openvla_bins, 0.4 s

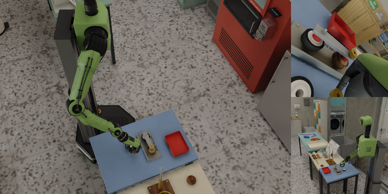R -70 338 1998, 0 80 60, 100 -2 2, 11, tips 15 29 124, 16 64 126, 7 44 63, -10 43 56. Base. Camera 1882, 0 -57 -82

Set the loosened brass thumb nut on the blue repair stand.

125 143 141 129 133 134 0 128 128 128 128 128 128 128 128 128 128 128 128 128 128 128
